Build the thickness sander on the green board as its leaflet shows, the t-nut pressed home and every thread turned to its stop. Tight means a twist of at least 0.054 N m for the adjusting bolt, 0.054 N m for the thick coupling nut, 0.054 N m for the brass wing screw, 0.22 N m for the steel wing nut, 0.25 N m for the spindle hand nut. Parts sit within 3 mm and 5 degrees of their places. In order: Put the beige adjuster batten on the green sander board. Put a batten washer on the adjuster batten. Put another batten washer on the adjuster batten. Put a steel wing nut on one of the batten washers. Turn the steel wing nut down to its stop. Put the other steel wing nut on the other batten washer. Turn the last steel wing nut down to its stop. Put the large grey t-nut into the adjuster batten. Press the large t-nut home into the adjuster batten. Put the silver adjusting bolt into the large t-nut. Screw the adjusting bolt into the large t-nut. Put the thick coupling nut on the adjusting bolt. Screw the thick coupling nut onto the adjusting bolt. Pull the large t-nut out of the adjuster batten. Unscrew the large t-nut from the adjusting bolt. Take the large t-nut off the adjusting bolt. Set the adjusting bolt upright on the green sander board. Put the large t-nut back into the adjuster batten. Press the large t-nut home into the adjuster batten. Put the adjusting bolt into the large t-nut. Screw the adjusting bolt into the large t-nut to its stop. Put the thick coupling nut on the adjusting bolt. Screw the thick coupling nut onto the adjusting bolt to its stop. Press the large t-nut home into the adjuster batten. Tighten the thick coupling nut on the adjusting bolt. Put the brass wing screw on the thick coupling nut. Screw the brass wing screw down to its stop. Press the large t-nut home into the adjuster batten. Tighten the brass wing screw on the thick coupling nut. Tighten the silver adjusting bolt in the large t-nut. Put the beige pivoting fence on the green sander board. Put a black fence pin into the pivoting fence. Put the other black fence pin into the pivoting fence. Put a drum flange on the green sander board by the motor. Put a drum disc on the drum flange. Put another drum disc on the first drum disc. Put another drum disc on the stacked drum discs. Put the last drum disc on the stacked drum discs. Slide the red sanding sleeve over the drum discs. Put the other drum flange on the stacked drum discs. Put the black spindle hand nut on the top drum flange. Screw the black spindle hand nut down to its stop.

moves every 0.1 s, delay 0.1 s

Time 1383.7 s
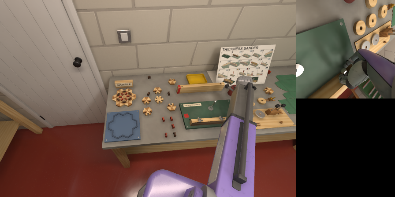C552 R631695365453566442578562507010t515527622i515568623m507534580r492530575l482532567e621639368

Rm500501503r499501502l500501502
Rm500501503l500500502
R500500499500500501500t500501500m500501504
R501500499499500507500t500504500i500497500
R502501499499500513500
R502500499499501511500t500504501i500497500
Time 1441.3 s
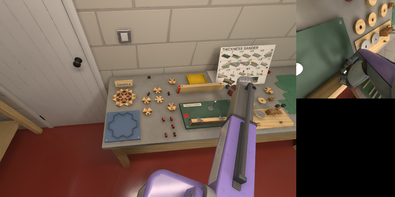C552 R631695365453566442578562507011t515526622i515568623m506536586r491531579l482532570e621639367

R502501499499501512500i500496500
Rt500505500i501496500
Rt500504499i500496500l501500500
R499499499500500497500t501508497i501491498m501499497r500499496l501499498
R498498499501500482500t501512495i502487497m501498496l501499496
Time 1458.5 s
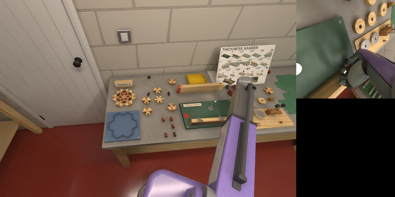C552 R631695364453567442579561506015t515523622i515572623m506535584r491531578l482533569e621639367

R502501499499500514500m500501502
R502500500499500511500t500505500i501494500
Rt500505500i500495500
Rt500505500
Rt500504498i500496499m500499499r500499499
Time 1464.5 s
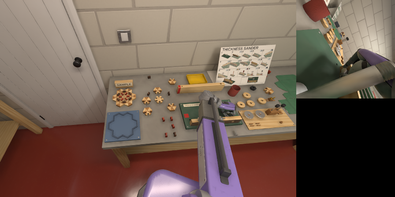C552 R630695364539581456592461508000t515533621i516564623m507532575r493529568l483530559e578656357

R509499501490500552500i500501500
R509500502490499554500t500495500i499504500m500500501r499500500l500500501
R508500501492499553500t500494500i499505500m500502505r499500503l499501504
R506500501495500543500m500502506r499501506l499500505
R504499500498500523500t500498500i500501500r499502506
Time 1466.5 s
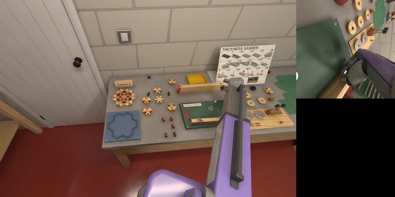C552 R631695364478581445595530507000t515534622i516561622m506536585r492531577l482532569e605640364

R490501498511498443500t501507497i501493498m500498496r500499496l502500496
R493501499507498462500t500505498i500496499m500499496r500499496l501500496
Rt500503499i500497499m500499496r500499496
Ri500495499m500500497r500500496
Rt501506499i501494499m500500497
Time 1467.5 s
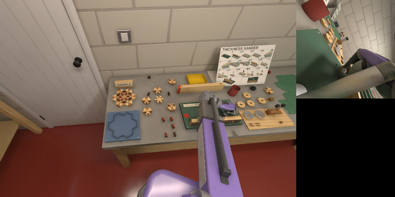C552 R629695364541580457590458508000t515533622i516563622m506533576r492529569l483531561e576657357

R508498500492501546500t500498500i500501500
R509498501490501552500t500498500
R508499501490500553500t500495500i499504500m500500501
R508501501492499554500t500495500i499505500m500501504r500501503l500500502
R506500501495499542500m500501505
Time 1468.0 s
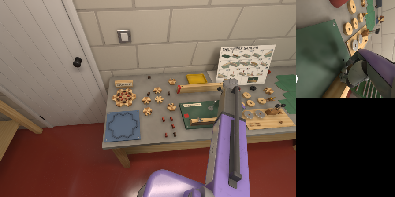C552 R630695364474579444593536507005t515529622i515566623m506533578r492529570l483531562e603640364

R504499500498500523500i500502500m500501505r499502504l500500502
R501499499m500501505r499501505l499502507
Rm500501503
Rm500501503l500501506
Rm500501502r500500501l500501502
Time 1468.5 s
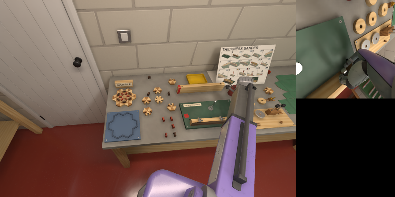C552 R631695364453566442578562506010t515527622i515569623m507535585r491531578l482532569e621639367

Rl500500501
R500499499499500504500t501503500
R501500499499500512500t500504500i500497500
R502501499499500513500i500493500
Rt500504500i501493499
Ri500498500
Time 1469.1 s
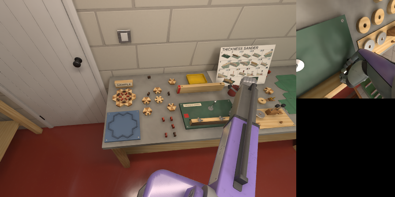C552 R631695364445559441570571506005t515530622i515565623m507536586r491531578l482532570e626640368

Rt500503500i500499500
R498498499501500488500t500501499i500501500r500500499
R496497499503500466500t501508498i501493499m500499497r500499496l501500498
R492496498506501448500t502514495i502488497m500498496l502499496
R490496497510501441500m500498496r500499496
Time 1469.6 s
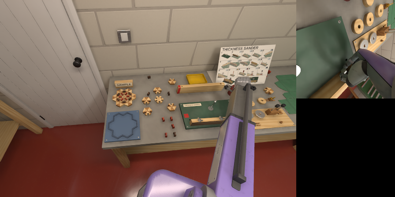C552 R631695364463573443587549506000t515533621i516562622m507535585r491531577l482532569e618639367

R490498497512500440500t502513496i502489497m500498496r500499496l502500496
R491500498512498440500i502488497m500498496r500499496l502500496
R492501499509497451500m500499496r500499496l501499496
R495501500505497474500t501512496m500499496r500499496l500499496
R499500500502499491500m500499496r500499496l500499496
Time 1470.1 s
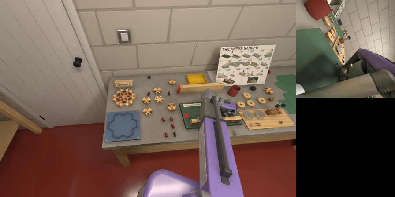C552 R630695364540581457591459508000t515535621i516562622m507533579r492529572l484531562e579655357

Rm500499496r500499496
Rm500499496r500499496l501501498
Rt501509497i501490498m500500498r500500497l500501499
Rt500503499i500497499m500500501r500501500l500500501
R501499500499500504500t500499500i500501500m500500502r500500502
R504499499496501521500m500500502r500500502
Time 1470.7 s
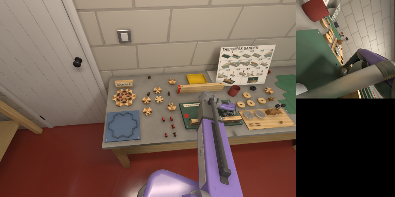C552 R629695364543580458590456508000t514534621i516563622m507532574r492529567l483530558e576657357

R507498500493502539500t500499500i500501500
R509498500491501550500
R508499501490500553500t500497500i500503500
R508500501491499553500t500492500i500507500m500501503r500501503l500500502
R508500501493499550500t501491500m500502506l500499505
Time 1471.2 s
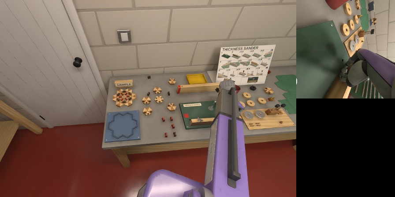C552 R630695364482582445596527508002t514531622i516566623m507532576r492528569l483530559e599642362

R506500500496500534500t500495500i499504500r500501503l499501508
Rr500502505l499502508
R499499499i499499500m500501503
R499499499500500500500m500501503r500501503l500502504
R500499499m500501503r499500502
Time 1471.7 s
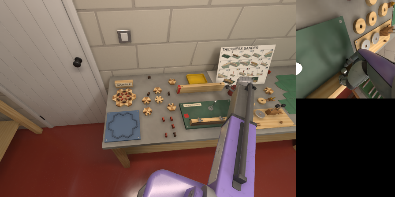C552 R631695364453566442579562506012t515525622i515571623m507534583r492531576l482532568e621639367

Rm500501502l500501502
R501499499500500504500t500503500m499502503r500500501
R501500499499500512500t500504500i500496500
R502501499499500514500i501493499
Rt500504500i501492499
Rt500504500i500499500
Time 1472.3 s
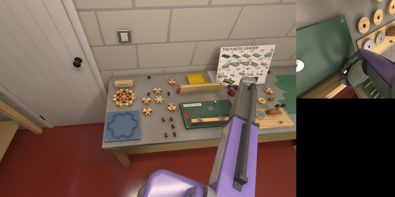C552 R631695364445559441571571506008t515528622i515566623m506536587r492531578l482533570e627640368

Ri499502501
R498498499501501487500t500503500i499507501
R495497499503501465500t500504499i500499500m500500499r500500499
R492496498506500448500t501509497i501491498m501499496r500499496l501499497
R490496497510500441500t502514495i502485497m501498496l501499496
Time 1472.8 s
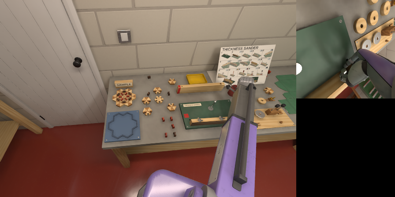C552 R631695364456569442582557505005t515532622i515568623m506536587r492531578l482533570e618639367

R490498497512500439500t502512496m500498496r500499496l502499496
R491500498512498439500m500498496r500499496l502500496
R492500499509497452500m500498496r500499496l501500496
R495500500505498474500m500499496r500499496l501499496
Rm500499496r500499496l501499496
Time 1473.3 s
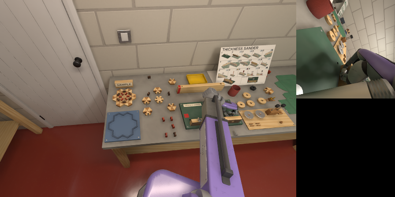C552 R630695364536582456593463508000t515535621i516562622m506533580r492530573l483531564e579655357

Rt501511496m500499496r500499496l501500496
Rm500499496r500499496l500500497
Rt501508497i501492498l500500499
Rt500503499i500497499m500500501r500500501l500500501
R501499499500500504500t500499500i500501500m500501503r500501502l500500502
R504498499497500520500
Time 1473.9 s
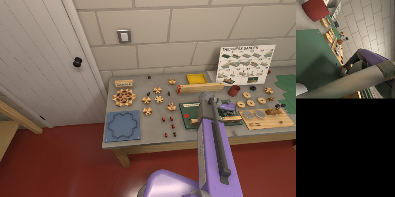C552 R629695364542580457590456508000t515535621i516563622m507532575r492528568l484531558e576658357

R507498500493501539500t500499500m500500501
R509498501490501550500t500499500i500501500
R509499502490501553500t500497500i500503500
R508500501491500553500t501491500i500507500m500501503r500500503l500500502
R507500501493499551500t501489500i500507500r500501503
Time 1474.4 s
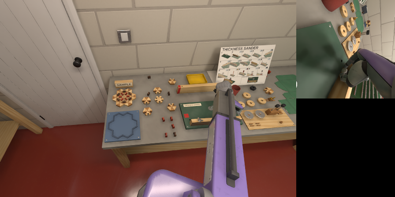C552 R630695364489584447598518508002t515532621i516565622m507533578r492529570l483531560e599642362

R505499500496499534500t500493501i499505501m500501505r499502505l499501508
Rm500501505r499502505
Ri500499500m500501503r499501503l499501504
Rt500501500i500499500m500501503r500501502l500501502
Rm500501502r500500501l500501502
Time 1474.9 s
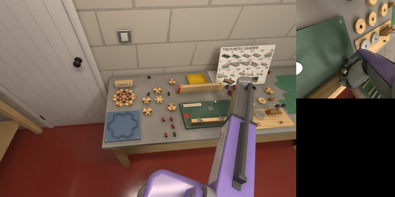C552 R631695364453566442579561506015t515522622i515572623m507534584r491531577l482531567e621639367

Rm500501502
R501500499500500502500t500502500i500496500m499502502l500500503
R501500499500500508500t500506500i500493499l500500502
R502500499499500514500t500509500i501492499
R502500500499500511500t500505500
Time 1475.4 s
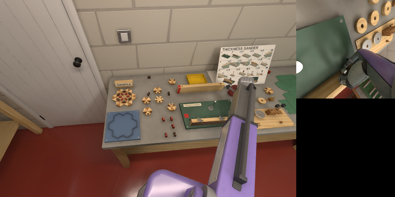C552 R631695364449563442574567506010t515527622i515566623m506536587r491531578l482532570e623639367

R501500500t500504500i500499500
Rt500503500
Rt500503500
Ri500499500
R499499499500500496500
R497497498502501477500i500498500
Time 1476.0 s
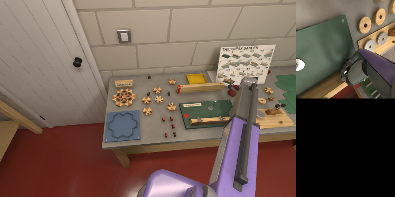C552 R631695364444559441570572506002t515533622i515564622m506537587r491531578l482532570e627640368

R494496498505501456500t500503499i500499500
R491496497508500443500t501509497i501494499m501499497r500499497l501500499
R490497497511500440500t502514495i502489498m501498496r500499496l501499496
R490499497512499439500t502514495i502488497m501498496r500499496l502499496
R491501498511498443500m500498496r500499496l502499496
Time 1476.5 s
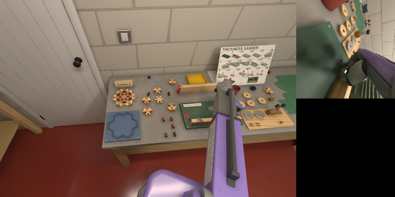C552 R630695364504587450600499507000t515534622i516562622m507535584r491530576l482531567e596642362

R493501500507497463500t501511497i501491498m500498496r500499496l502500496
R497500500503498484500t500512496i501490497m500498496r500499496l501499496
Rt501513496i502486497m500499496r500499496l501499496
Rt501511496i501490497m500499496r500499496l500500497
Rt502513496i502488497m500499496r500499496
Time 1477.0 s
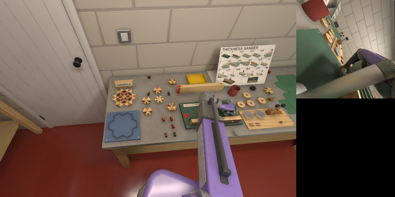C552 R629695364542580457590456508000t515535622i516562622m507533578r492529571l484530561e576657356

Rt501506498i501494499m500500499r500500499
Rt500500499i500501500m500501502r500501502l500500501
R502499500498501511500t500499500
R505498500495501530500m500500502
R508498500492501546500t500499500i500501500l500500501
R509498501490501552500t500498500
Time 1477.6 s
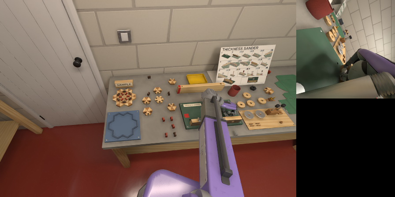C552 R630695364527584454596473508000t515534622i516564623m507533578r492529571l484530560e582652358

R509499501490500553500t500494500i500505500m500500501l500500501
R508500501492499554500t500491500i500507500m500501503r500501503l500501505
R506500501495499542500i499505500l499501506
R504500500498500523500t500497500m500501503r500501503l499500504
Ri500499500m500501503r500501503l499500503
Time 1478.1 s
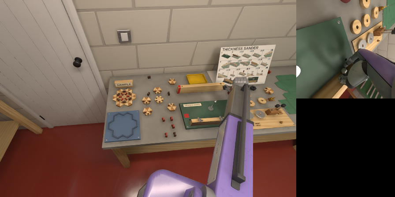C552 R631695364457570442582556507012t515525622i515571623m507533581r492530574l483531564e618639366

R500499498i500499500m500501503l500501502
Rm500501503r500501502l500502504
Rm499501503
Rm499501502
R501500499499500505500t500504500i500498500m500502502l500500502
R501500499499500512500t500505500i500496500m500501501
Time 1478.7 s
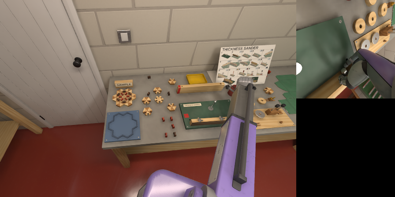C552 R631695364453566442579561506012t515525622i515570623m506535586r492532578l482532569e621639367

R502500499499500513500t500505500
R501500499t500505500i500496500
Rt500505500i501495500
Rt500503499r500499499
R498498499501500488500t501507497i501492498m500499497r500499497l501500498
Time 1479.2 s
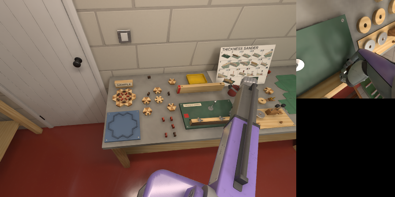C552 R631695364444559441570572506003t515532622i515564622m506536587r492532578l482532571e627640368

R495497499503500466500t501512496i502487497m500498496r500499496l501499496
R492496498506501448500t502513496i502488497m500498496r500499496l502499496
R490496498510501440500t502513496m500498496r500499496l502499496
R490498497512500440500m501498496r500499496l502500496
R490500497512498439500m501499496r500499496l501499496
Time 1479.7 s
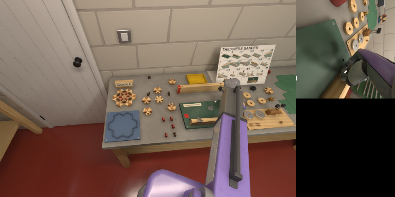C552 R630695364487583447598520507000t515534621i516561622m506534582r492530574l483531566e600641363

R492501499509497452500i501487497m500499496r500499496l501499496
R495501500505498474500t501511496m500499496r500499496l500499496
R499500500502499492500m500499496r500499496
Rt502508497i502490498m500499496r500499496l500501498
Rt502506498i501494498m500500496r500499496
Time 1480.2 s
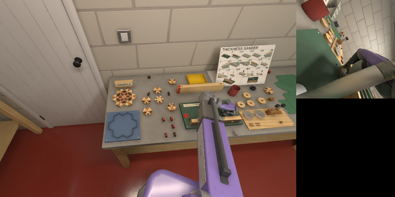C552 R629695364542580457590456508000t515535621i516561622m507532576r492529569l484530559e576657356

Rt501503499i500496499m500500498r500500498
Rt500501500i500498500m500500501r500500501l500500501
R501499500499500504500t499500500i500499500m500500502l500499501
R504499500496501521500t500499500i500499500m500500502
R507498500493502539500i500501500
R508498500491502550500t500499500
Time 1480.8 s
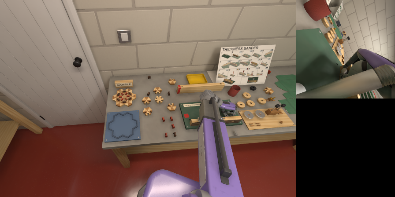C552 R630695364534583455594466508000t514533622i516563622m507532575r492528568l483530559e579654357

R508499501490500553500t500497500i500502500
R508500501491499554500t500493500i499505501m500501503r500501503l500500502
R508500501493499550500i499506500m500500505r499502505l499502506
R506499500496500533500t501497500i500503500m500500506r499501506l500501506
R503499499499500514500m500501505r499502506l500501507
